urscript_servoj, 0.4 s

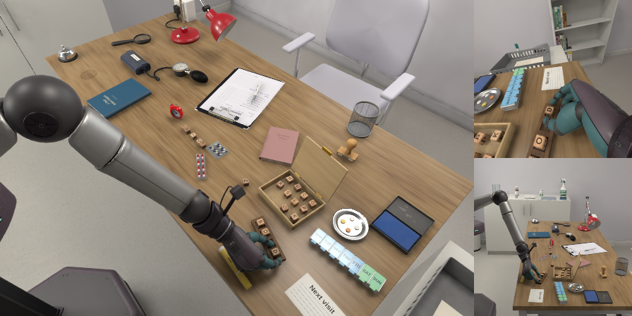R joints -28 72 -10 78 73 -32 29, 727 147 25, 65 29 -70, 41 -91 1, 18, tips 16 24 124, 16 69 125, 7 45 67, -10 41 60, -21 39 55. Torso joints 684. Camera 671 -162 747, -6 64 -76, 100 8 -2
servoj([-0.4952, 1.2576, -0.1814, 1.3633, 1.2689, -0.5653, 0.5043])
rq_move(207)
set_thumb([0.016, 0.024, 0.124])
set_index([0.016, 0.069, 0.125])
set_middle([0.007, 0.045, 0.067])
set_ring([-0.010, 0.041, 0.060])
set_little([-0.021, 0.039, 0.055])
set_torso([0.684])

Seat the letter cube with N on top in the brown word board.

servoj([-0.4996, 1.2218, -0.1796, 1.3866, 1.2853, -0.5645, 0.4814])
rq_move(204)
set_thumb([0.016, 0.023, 0.124])
set_index([0.015, 0.071, 0.125])
set_middle([0.007, 0.044, 0.073])
set_ring([-0.010, 0.041, 0.063])
set_little([-0.021, 0.038, 0.057])
